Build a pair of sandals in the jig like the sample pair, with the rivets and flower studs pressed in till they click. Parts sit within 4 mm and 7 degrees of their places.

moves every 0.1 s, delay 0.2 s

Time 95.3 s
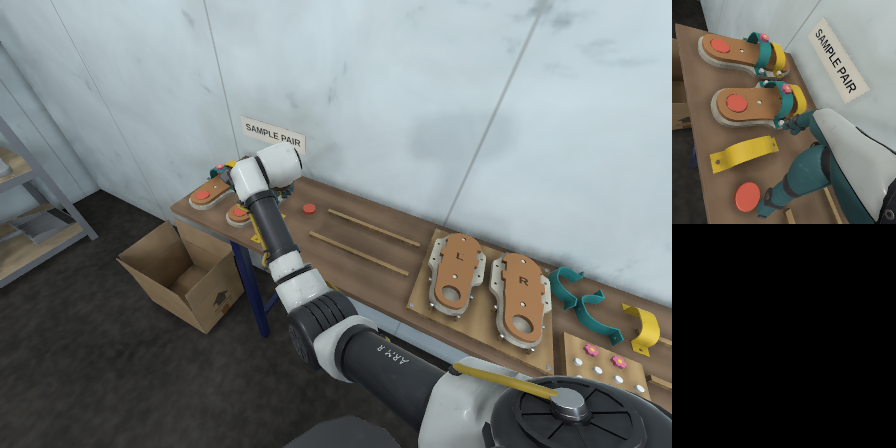C545 R464627390499600500482500598096t515489623i524604625m507605625r490540566l479539560e499608298 E470540

R492501501500519499500
R492501501501519499500
R492500501501518500500
R492501500500518500500
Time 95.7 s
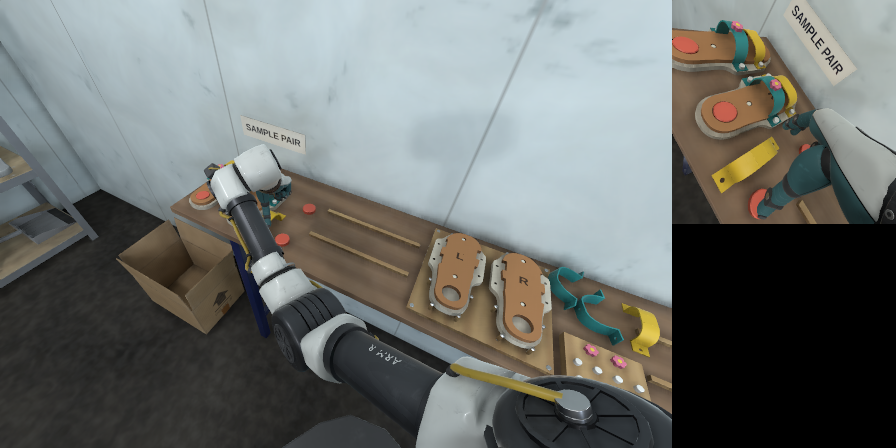C545 R462628391500600500506500600096t515489623i524604625m507605625r490540566l479539560e493604298 E470540

R493501501500519500500
R492501501501519500500
R492501501501518500500
R493503500500516500500
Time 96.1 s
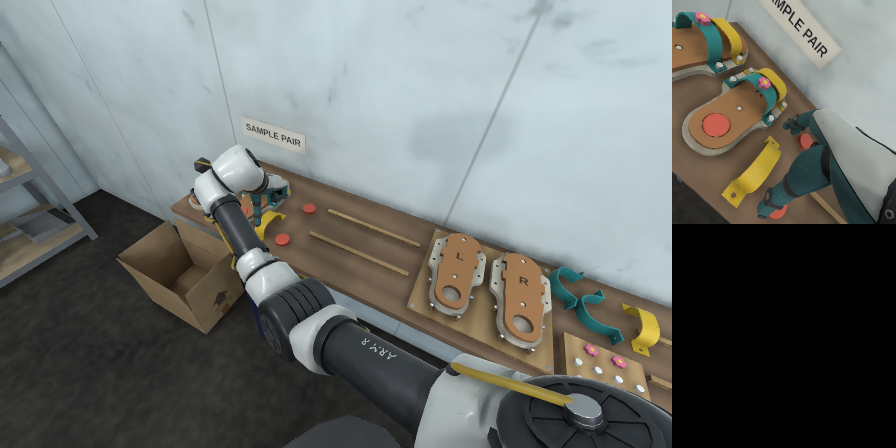C545 R459629392500600500532500595096t515489623i524604625m507605625r490540566l479539560e489598300 E470540

R496507500500510500500
R498511499500504500500
R500508498
hold
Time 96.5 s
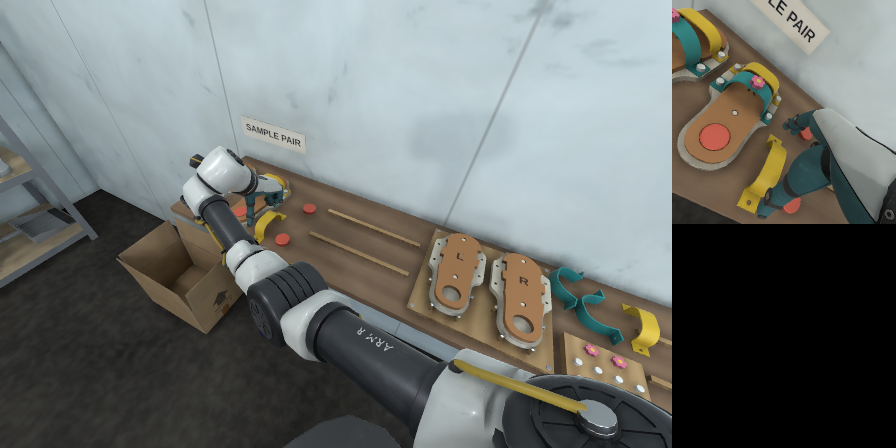C545 R457633393500600500547500588096t515489623i524604625m507605625r490540566l479539560e487593302 E470540

hold
R500498499
hold
R501503500
R503511500
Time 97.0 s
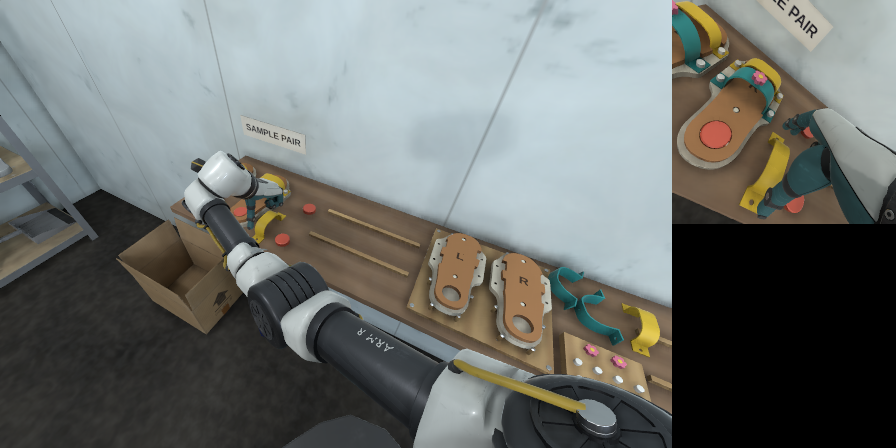C545 R457633392500600500547500588096t515489623i524604625m507605625r490540566l479539560e487593301 E470540

R504518500
R503520499
R501514499
hold
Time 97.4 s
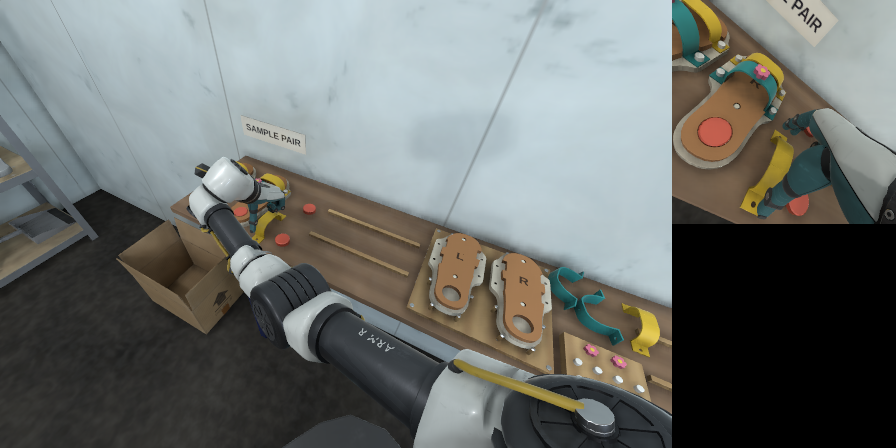C545 R458639393500600500547500588096t515489623i524604625m507605625r490540566l479539560e488594302 E470540

hold
hold
Rt500514501i500486501m500488500
hold
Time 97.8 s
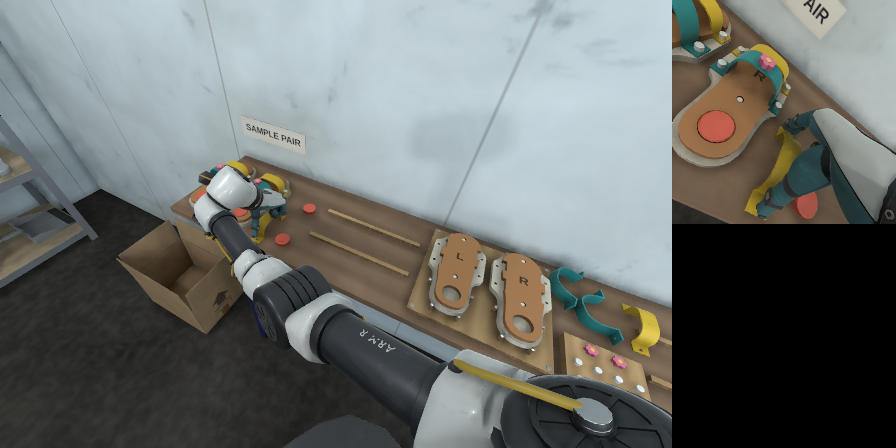C545 R458642393500600500547500588096t515489623i524604625m507605625r490540566l479539560e489595302 E470540

Ri500488500m500488500
Rt501496501i500502500m500499500
Rt501499501i499499501m500499500r500500499l500500499
Rt500505501i499496501m500497500r500500497l500500497
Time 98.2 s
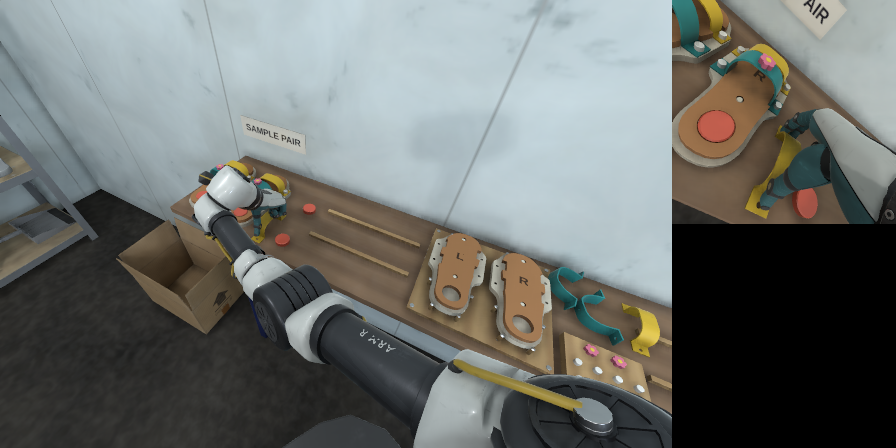C545 R458642393500600500547500588083t515497625i524595626m507594625r490540566l479539560e489595302 E470540

Rt500514502i499492501m500493500
Rr500500497
Rt501511501i500494500r500500497l501501498
Rl501501498
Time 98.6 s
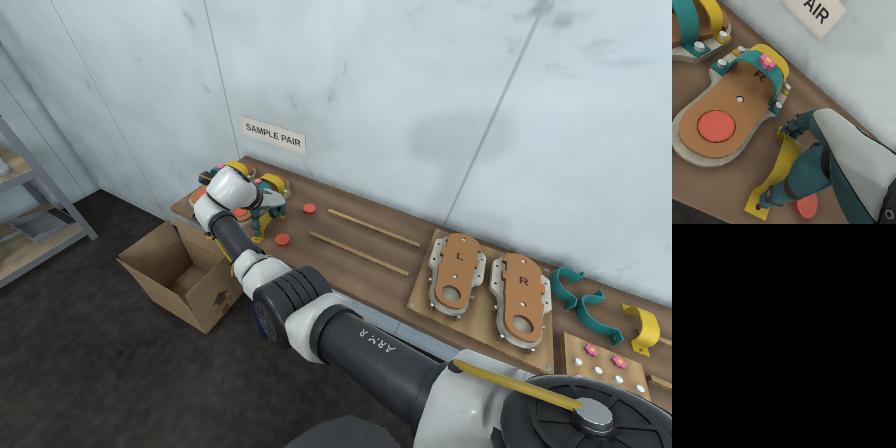C545 R458642393500600500547500588079t515499626i523593626m507593625r490540563l479539557e488595302 E470540

Rm499494500r500500497l501501498
Rt500512501i500494500m499493500r500500497l500500498
Rl500500498
Ri500493501r500501497l500500498
hold
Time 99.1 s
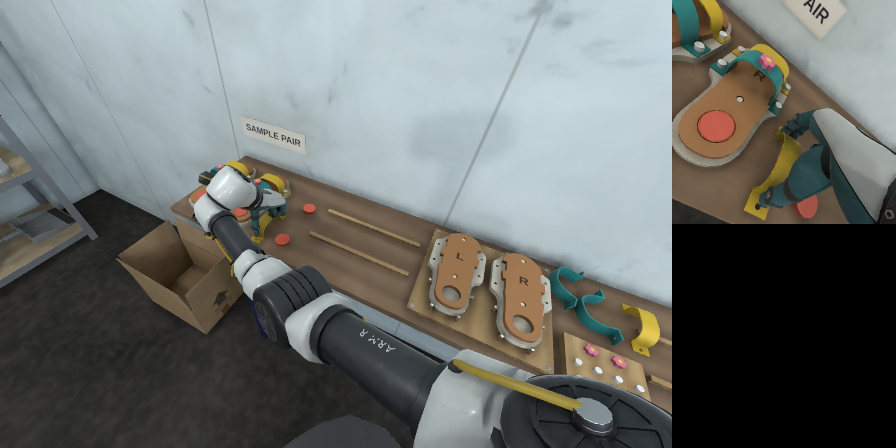C545 R458642393500600500547500588079t515498625i523593626m506592625r490540559l479540554e488595302 E470540

R500497498m500494500l500501498
R500490498
R500481499500499499500r499501499
R501477499500494499500
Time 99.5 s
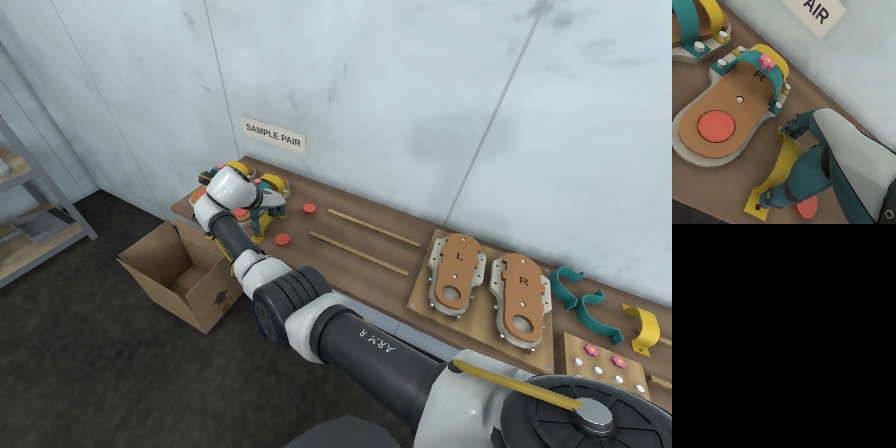C545 R458642393500600500547500588079t515498625i524592626m506592625r491541557l479541552e488595301 E470540

R503479498501488499500
R505480498501484499500r500502499l500501500
R505480499501483498500
R505479499501482498500
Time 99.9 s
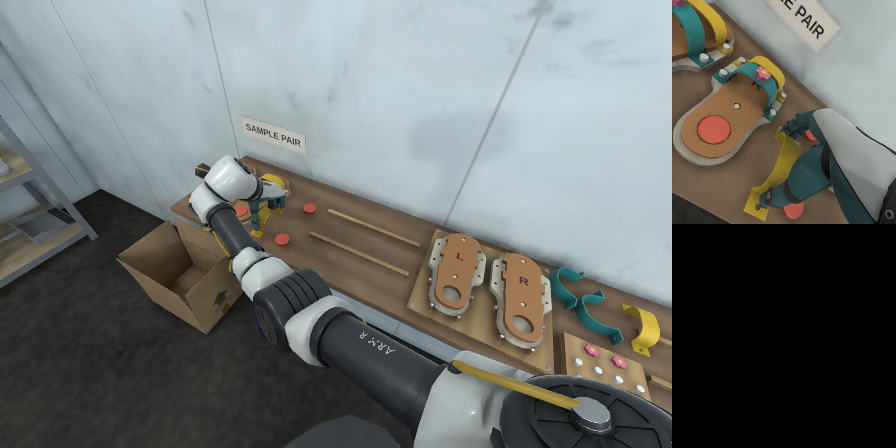C545 R459634393501600501536499593079t515498625i524592626m506592625r490542556l478541551e490598300 E470540

R504480498501482499500
R504480498501483499500
R504482498501484499500
R504486498501487499500
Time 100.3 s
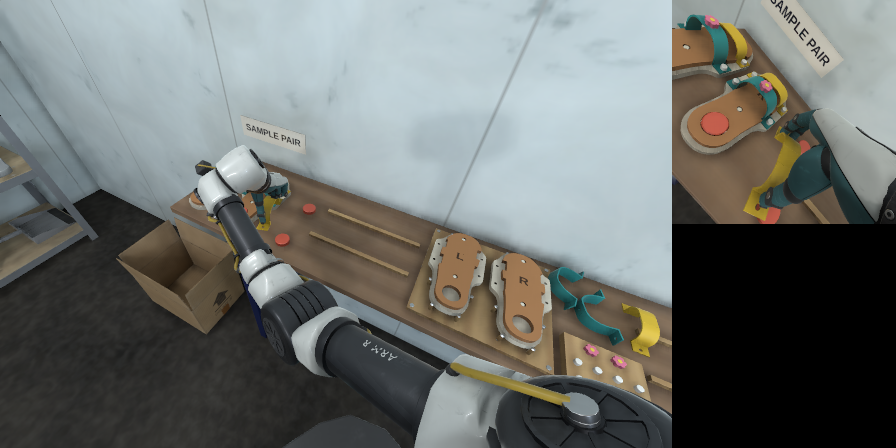C545 R461626393502600503512497599079t515498625i524592626m506592625r490543556l478542551e492602299 E470540

R503489499501491499500
hold
hold
R499498498
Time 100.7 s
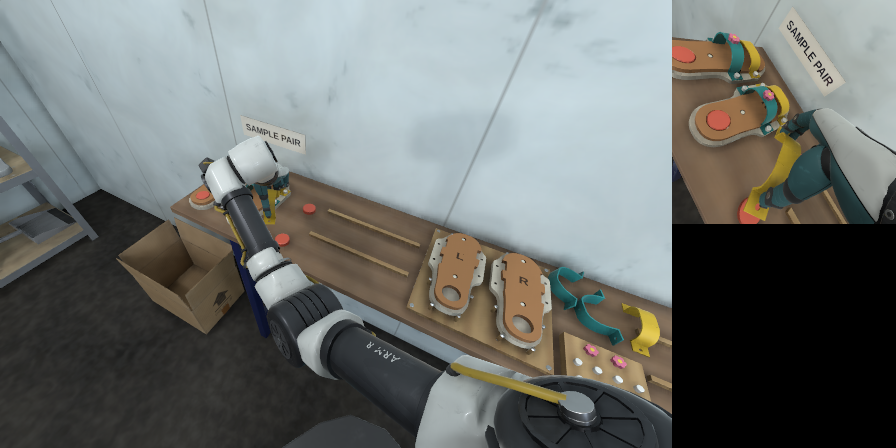C545 R462621393504600504495496600079t515498625i524592626m506592625r490543556l478542551e493603299 E470540

hold
hold
B499500497
B498498487
B495497474
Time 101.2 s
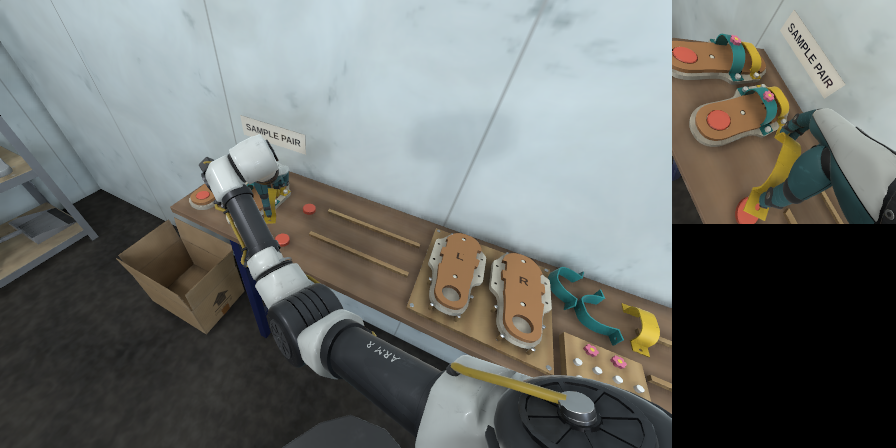C545 R462621393504600504495496600079t515498625i524592626m506592625r490543556l478542551e493603299 E470540

B492495460
B490494449
B488493438
B486492431
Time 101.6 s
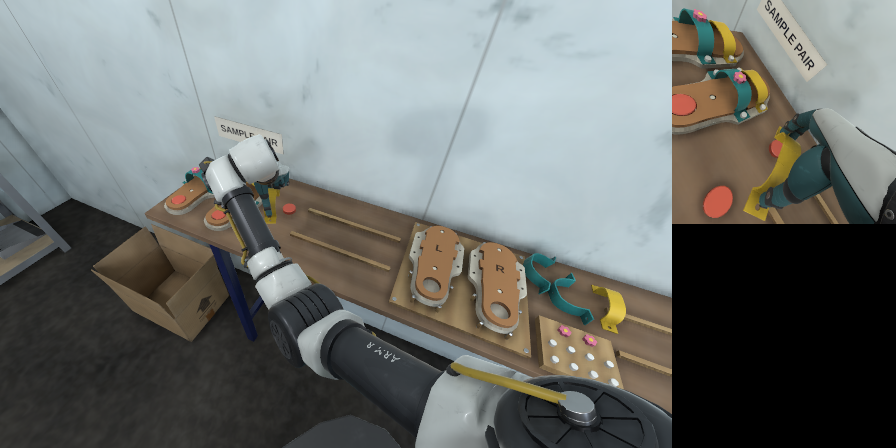C545 R463621393504600504495496600079t515498625i524592626m506592625r490543556l478542551e494603298 E470540

B485491427
B485491425
B486492426
B486493429
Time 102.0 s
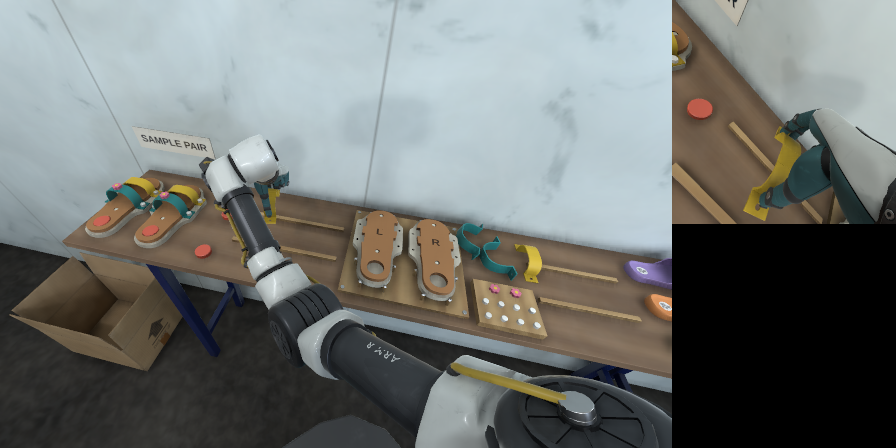C545 R462621393503600504495496600079t515498625i524592626m506592625r490543556l478542551e490603299 E470540

B487493437
B489494446
B492495457
B495496470
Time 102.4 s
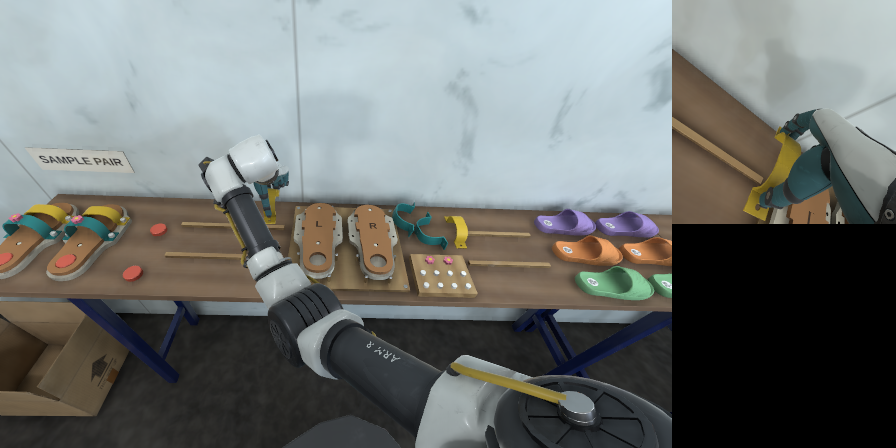C545 R462621393503600504495496600079t515498625i524592626m506592625r490543556l478542551e491603299 E470540

B497498484
hold
hold
hold
